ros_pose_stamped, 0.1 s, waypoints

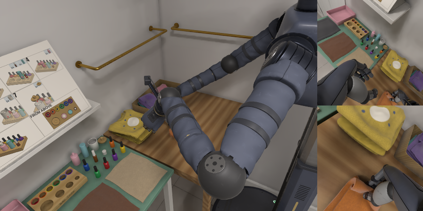R 532 -25 19, -44 4 -90, 90 -8 -44, 5, tips 15 29 126, 24 48 125, 4 51 127, -12 48 122, -28 49 110. L 487 232 302, 24 -74 -63, -57 -63 53, 31, tips 15 -24 124, 21 -70 125, 4 -70 125, -12 -69 122, -28 -72 110. Base. Camera 90 825 858, 44 -69 -58, -87 -48 -8
right_pose: {position: {x: 0.5319, y: -0.0248, z: 0.0194}, orientation: {x: -0.717, y: -0.659, z: 0.153, w: 0.165}}
right_gripper: {position: 0.0054}
right_thumb: {thumb_x: 0.0149, thumb_y: 0.0290, thumb_z: 0.1256}
right_index: {index_x: 0.0241, index_y: 0.0476, index_z: 0.1249}
right_middle: {middle_x: 0.0045, middle_y: 0.0512, middle_z: 0.1268}
right_ring: {ring_x: -0.0125, ring_y: 0.0477, ring_z: 0.1221}
right_little: {little_x: -0.0279, little_y: 0.0489, little_z: 0.1097}
left_pose: {position: {x: 0.4873, y: 0.2320, z: 0.3020}, orientation: {x: 0.873, y: -0.227, z: 0.231, w: 0.364}}
left_gripper: {position: 0.0306}
left_thumb: {thumb_x: 0.0152, thumb_y: -0.0241, thumb_z: 0.1243}
left_index: {index_x: 0.0211, index_y: -0.0696, index_z: 0.1250}
left_middle: {middle_x: 0.0037, middle_y: -0.0698, middle_z: 0.1249}
left_ring: {ring_x: -0.0122, ring_y: -0.0694, ring_z: 0.1219}
left_little: {little_x: -0.0278, little_y: -0.0717, little_z: 0.1095}
base: {forward: 0.0000, left: 0.0000, turn_left: 0.000}

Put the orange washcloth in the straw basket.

right_pose: {position: {x: 0.5343, y: -0.0255, z: 0.0268}, orientation: {x: -0.726, y: -0.658, z: 0.135, w: 0.149}}
right_gripper: {position: 0.0000}
right_thumb: {thumb_x: 0.0179, thumb_y: 0.0593, thumb_z: 0.1152}
right_index: {index_x: 0.0194, index_y: 0.0375, index_z: 0.1202}
right_middle: {middle_x: 0.0048, middle_y: 0.0411, middle_z: 0.1215}
right_ring: {ring_x: -0.0123, ring_y: 0.0469, ring_z: 0.1218}
right_little: {little_x: -0.0278, little_y: 0.0489, little_z: 0.1097}
left_pose: {position: {x: 0.4865, y: 0.2310, z: 0.3018}, orientation: {x: 0.873, y: -0.227, z: 0.231, w: 0.364}}
left_gripper: {position: 0.0304}
left_thumb: {thumb_x: 0.0150, thumb_y: -0.0238, thumb_z: 0.1237}
left_index: {index_x: 0.0212, index_y: -0.0695, index_z: 0.1250}
left_middle: {middle_x: 0.0037, middle_y: -0.0698, middle_z: 0.1248}
left_ring: {ring_x: -0.0122, ring_y: -0.0686, ring_z: 0.1218}
left_little: {little_x: -0.0278, little_y: -0.0714, little_z: 0.1090}
base: {forward: 0.0000, left: 0.0000, turn_left: 0.001}
